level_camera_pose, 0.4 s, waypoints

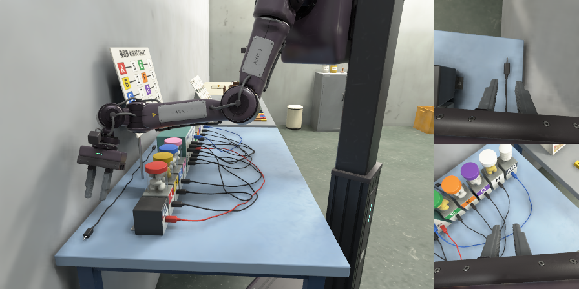R 119 177 1428, -41 85 34, 63 0 78, 20. L -318 363 688, -16 91 -38, -99 -13 9, 28. Base. Camera 462, 0 31 95, 100 0 0
R530544607459585534563500578020 L421591422484591462401487509028 B500500500

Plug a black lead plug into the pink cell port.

L417610413479590462402479505028
